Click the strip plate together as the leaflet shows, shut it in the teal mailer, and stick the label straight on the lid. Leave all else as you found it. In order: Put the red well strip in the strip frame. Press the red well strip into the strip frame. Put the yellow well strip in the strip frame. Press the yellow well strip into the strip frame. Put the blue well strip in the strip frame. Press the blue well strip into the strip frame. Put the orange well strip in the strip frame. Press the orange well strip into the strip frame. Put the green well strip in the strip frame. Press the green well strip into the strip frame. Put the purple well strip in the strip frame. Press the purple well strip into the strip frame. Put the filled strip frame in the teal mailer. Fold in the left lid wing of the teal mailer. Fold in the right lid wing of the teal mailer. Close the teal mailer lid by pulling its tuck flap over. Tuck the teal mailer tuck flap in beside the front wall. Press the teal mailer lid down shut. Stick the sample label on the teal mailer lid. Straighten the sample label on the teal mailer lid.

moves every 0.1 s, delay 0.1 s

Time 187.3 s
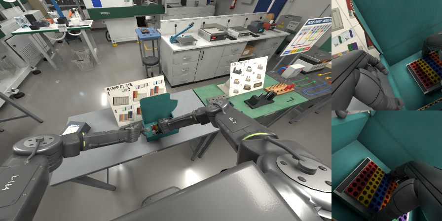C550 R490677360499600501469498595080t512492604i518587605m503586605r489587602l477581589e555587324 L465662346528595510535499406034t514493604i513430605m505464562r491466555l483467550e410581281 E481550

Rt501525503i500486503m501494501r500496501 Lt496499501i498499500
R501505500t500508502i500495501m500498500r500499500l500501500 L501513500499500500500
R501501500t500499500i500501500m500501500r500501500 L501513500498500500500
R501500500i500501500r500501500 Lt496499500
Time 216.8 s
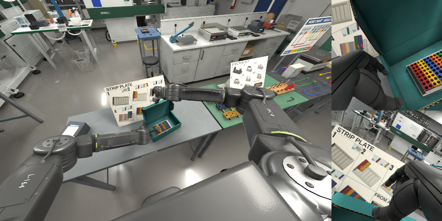C550 R483612371466593513464474590028t512511604i512568605m505536562r492534555l482533550e578570324 L473661343525595516556499417033t514492605i512430606m505464562r492467556l482467550e417585282 E481550

R500518491501493501500 Lt492499499i500499500
R511518479e516509490
R517519473502499502500e522511486
R519521470502500502500e523513484 Lt492498499i500498500
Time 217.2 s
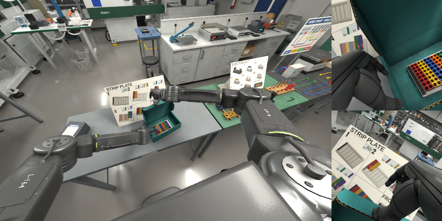C550 R481617369464593510455474585028t512511604i512568605m505536562r492534555l482533550e578572323 L473661343525595516556499417034t513493605i512430605m505464562r492467556l482467550e417586281 E481550

R518524471502501502500e522516482 Le505502501
R516528474502501501500e519518482
R515531477503501501500t500498501e515519482 Lt491498500
R513536480503501502500t500497501
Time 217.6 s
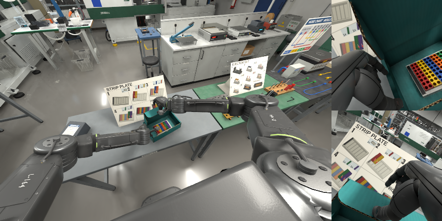C550 R486624360463592512456471585026t513513604i512568605m505536562r492534555l482533550e585576318 L473661343525595516556499417034t513492604i512429605m505464562r492467556l482467550e417585282 E481550

R511538483504501502500
R508542487504501503500t500500499
R506544491504502503500t500501500i500498501
R504546494505502504500i500497501
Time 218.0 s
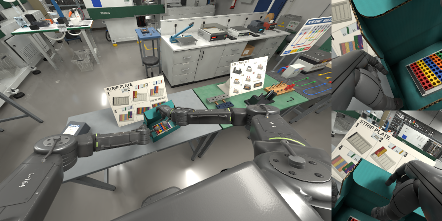C550 R490634355461590517457466584030t513510605i513570605m505536562r492534555l482533550e588583313 L473662343526595516556499417033t513491604i512429605m505464562r492467556l482467550e417585282 E481550

R503544496506502504500e496533479 Lt491499500
R503540495508503505500i500499500e496532477 Li501500501
R504535494509503505500
R504529493509503505500i500501500
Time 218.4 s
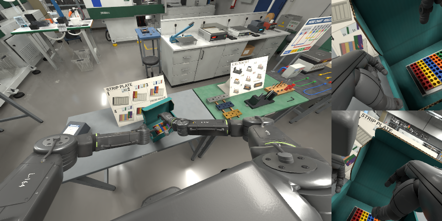C550 R491647353457587523461459582028t513511605i513567606m505536562r492534555l482533550e588593306 L473661343526595516556499417033t513492605i512430605m505464562r492467556l482467550e417585282 E481550

R504525494507502505500
R504520494505502503500
R503516496504501502500
R501510497 Lt490498499
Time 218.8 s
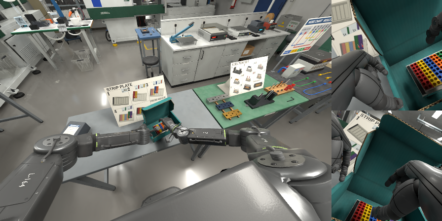C550 R493655351453583531465450579028t513511605i513568606m505536562r492534555l482533550e587601299 L473661343526595516556499417033t513492605i512430606m505464562r492467556l482467550e417585282 E481550

Li501499500
hold
hold
hold
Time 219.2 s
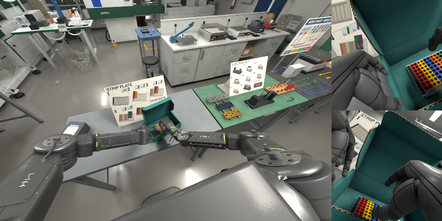C550 R493657350453582534466448578028t513511605i513568606m505536562r492534555l482533550e586603297 L473661343526595516556499418033t513492605i512429605m505464562r492467556l482467550e417585282 E481550

Lt490499499
hold
R499501502
hold
R499501502500501501500
Li502499501
hold
R499501501500500500500 Lt489498499
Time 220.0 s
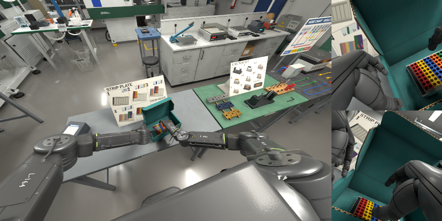C550 R493657351453581534467448579028t513511605i513568606m505536562r492534555l482533550e586603297 L473661343526595516557499418033t513492604i512430605m505464562r492467556l482467550e417585282 E481550

hold
Lt492498499
L500501501500500500500i500499500
Lt493498499
Li500499500
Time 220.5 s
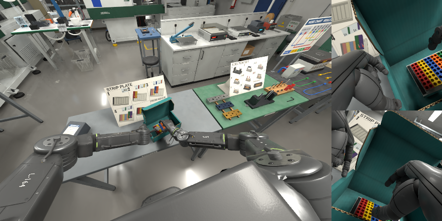C550 R493658351453581534467448578028t513511605i513568606m505536562r492534555l482533550e586603297 L472661343525595517557499418033t510492604i514429606m505464562r492467556l482467550e417585282 E481550

Lt497498500
L500501499t500498500
Lt503499501i500497500
L500499499500500500500t507501501
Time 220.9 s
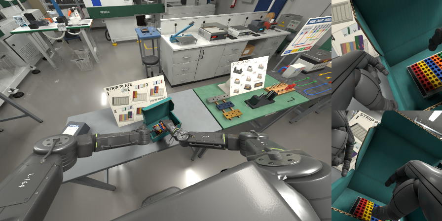C551 R493658350453581534467448579028t513511605i513568606m505536562r492534555l482533550e587603296 L473661342525595517557499418031t505491604i513430605m505464562r492467556l482467550e417585281 E481550

Lt508502501
L500499499t508501501
Lt505501500i499501500
Lt501500500
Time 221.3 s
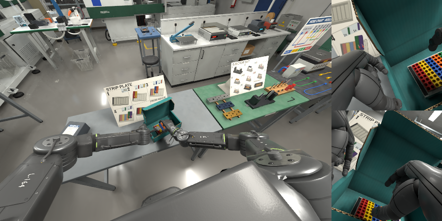C551 R493658350453581534467448579028t513511605i513568606m505536562r492534555l482533550e587603295 L473661342525595517557499418034t512492605i513428605m505464562r492467556l482467550e417585280 E481550

R500499497 Lt499505500i499497500
R501500495 Lt498506500i500495500
R502500491 Lt499505500
R503500486
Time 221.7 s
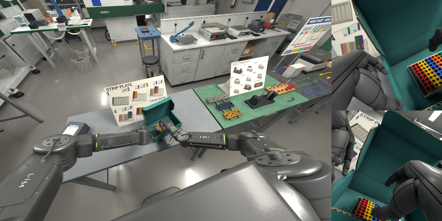C551 R493658350453581534467448579028t513511605i513568606m505536562r492534555l482533550e587603295 L473661342525595517557499418038t513496605i512426606m505464562r492467556l482467550e417585281 E481550

R504501483
R506504481502500501500 L500501498499501500500
R507506482504501502500 L500499497499502500500
R507511484505501503500 L500490497
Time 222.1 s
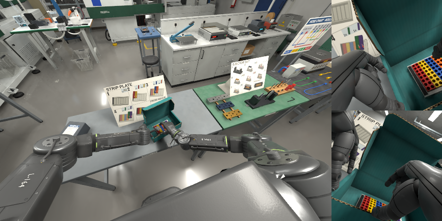C551 R494658345452581534467447578028t513511605i513568606m505536562r492534555l482533550e589603293 L473661342525595516557499418042t513498605i512424605m505464562r492467556l482467550e417585280 E481550

R505514487506502504500 L498479496
R504517491505501503500 L493465494
R503519492 L488456492e477474500
R501518494 L487455491e476472499
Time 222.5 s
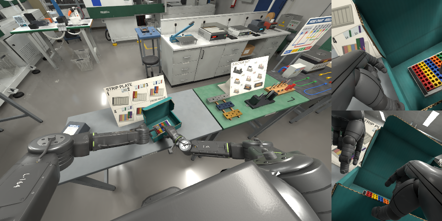C551 R496662342450577539470442576028t513511605i513568606m505536562r492534555l482533550e589606288 L472657341525596515556499417042t513498605i512424605m505464562r492467556l482467550e414582281 E481550

R501517496 L487461492
R501513497 L491473494
R500507498
R500493499498500498500
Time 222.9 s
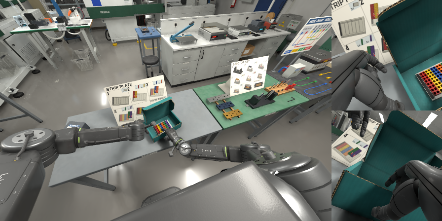C551 R497667341450577540470441575028t513511605i513568606m505536562r492534555l482533550e587609286 L469644339525595516556499417042t513498605i512424605m505464562r492467556l482467550e408574280 E481550

R500479500495499497500
R500469501493498496500e514480515
R499467500493498496500
R499475499495498497500
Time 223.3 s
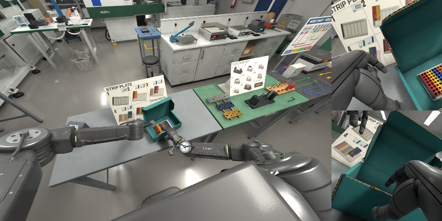C551 R497663341451579537469445577028t513511605i513568606m505536562r492534555l482533550e589606288 L468643339525596515556499417042t513498605i512424605m505464562r492467556l482467550e407574280 E481550

hold
hold
hold
hold
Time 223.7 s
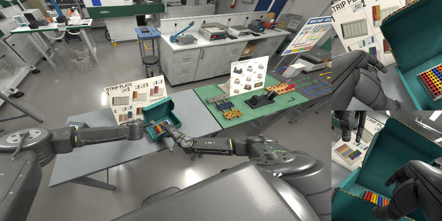C551 R497657340453582533466449579028t513511605i513568606m505536562r492534555l482533550e592602291 L468643339525596515556499417042t513498605i512424605m505464562r492467556l482467550e407574280 E481550

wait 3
R500499498
R500499497
hold
R500499497
hold
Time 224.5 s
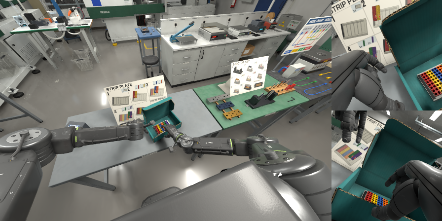C551 R497657340453582533466449579028t513511605i513568606m505536562r492534555l482533550e592602291 L468643339525596515556499417042t513498605i512424605m505464562r492467556l482467550e407574280 E481550

R500499498
hold
hold
R502488501498499500500 L503509500501500499500t500497500i500504500
R504475504496499501500 L507519502503499497500t500496500
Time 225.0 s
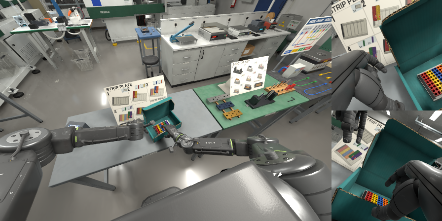C551 R497657340453582533466449579028t513511605i513568606m505536562r492534555l482533550e592602291 L468643339525596515556499417042t513498605i512424605m505464562r492467556l482467550e407574280 E481550

R507458508494498502500 L512532504504499495500i500504500
R508446510492498502500 L514539505505499494500t500497500i500503500e518529498
R507438512491498501500 L512539505i500503500e518526498
R503435513490497500500 L509534503503500497500t501483499i502518498m500500499r500499498l501500499e516522498
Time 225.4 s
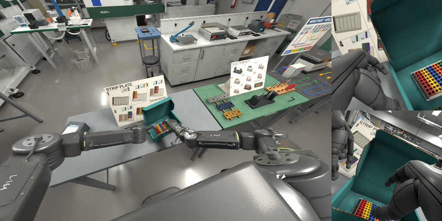C551 R499645342451583526465454582028t513511605i513568606m505536562r492534555l482533550e597595294 L472652341529594519556499417035t513494605i513429605m505464562r492467556l482467550e410580279 E481550

R499434514491497498500 L505526501t500501500i500501500m500500501r500499500l501500500e512516498
R495435515491496496500 L502520499t500502500i500496500e509512498
R490440520492496495500 L500516498m500500501r500500501
R485448526492496495500 L499514499
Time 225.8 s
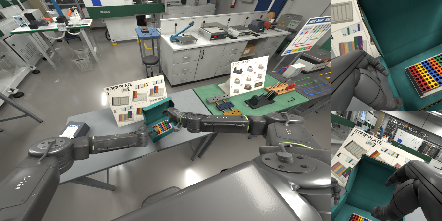C551 R499625347452586517462463585028t513511605i513568606m505536562r492534555l482533550e600582301 L474660341531593520556499417031t513491605i513432605m505464563r492466555l483467550e414585279 E481550

R478459535493496496500 L499512499
R473469543493497496500e469480535 L499513498
R472479545494498497500e466484533 L500513499
R475485541496498498500 Lt497500500i499500500
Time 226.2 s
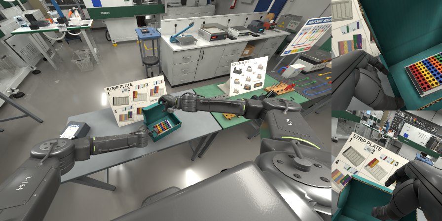C550 R493613359456589509457471586028t513511605i513568606m505536562r492534555l482533550e595573312 L473662343532593521556499417033t516492604i514429605m505464563r492466556l483467550e415587280 E481550

R483491529497499499500 L501513500500499501500t495500500i498500500
R491495516
Lt494499500
Lt494498500i498499500
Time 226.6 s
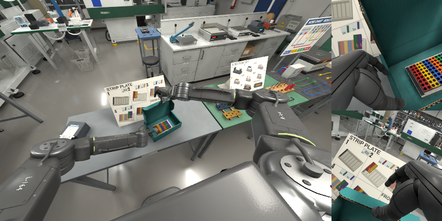C550 R488610367457590505456474586028t513511605i513568606m505536562r492534555l482533550e588570319 L473662343532592521556499417034t515493604i514430605m505464563r492466556l483467550e415587280 E481550

Lt493498500
Li498499500
Lt493498500
Lt492498500
R500501502 Li498499501
R500501503 Lt492498501
Lt491497501
hold
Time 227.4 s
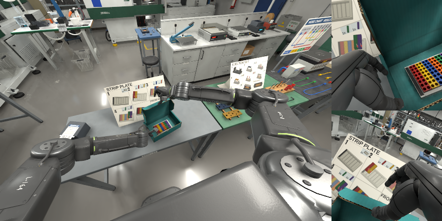C550 R487610367457590505456474586028t513511605i513568606m505536562r492534555l482533550e587570319 L473661343532592521557500418033t514493604i513430606m505464563r492466556l483467550e415587280 E481550

Lt494498500i499498500
Lt498489499i501509499m500500498r500500499l500500499
Lt500476496i502522496m500500497r500500497l500500498
Lt501463490i503534490
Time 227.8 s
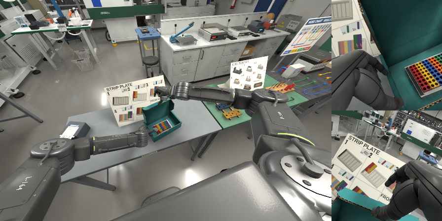C550 R487610368457590505456474586028t513511605i513568606m505536562r492534555l482533550e587570320 L473661343532592521556499417033t515492605i513430606m505464562r492466555l482467550e415587280 E481550

R496503504 L501513499t500470494i503527494m500500497l500500498
R490507510 L500512502500499501500t496499500i499486502m500500502r500500502l500500501
R483513515500499499500 L499507502499499500500t492525504i497471506m500500502r500500502
R480515515 Lt491533504i497469505
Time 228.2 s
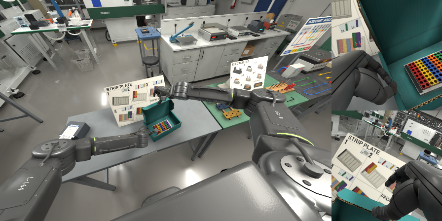C550 R486611369457590505456474586028t513511605i513568606m505536562r492534555l482533550e585570320 L473663342532593520557499418000t519468600i515455600m505464560r492466554l482467548e415587279 E481550

R485512510 L500508499t490535503i497468504m500500501r500500501l500500501
Lt490533500i498469502m500500501
Lt490528498i498470500
R502500500 L500500501500500500500t489520496i499470498
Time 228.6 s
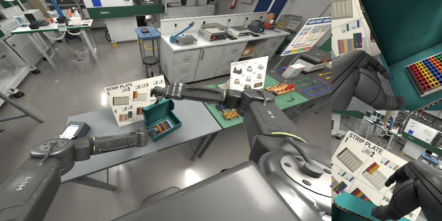C550 R482615372458591505455475586028t513511605i513568606m505536562r492534555l482533550e581572322 L474662343533592520557498418033t516497605i514440604m505464562r492466555l482467550e415587279 E481550

Lt495503499i498470498
Lt502487502i498479496
L500497500t505483502i500507501
R500497496 Lt505484502i500517503
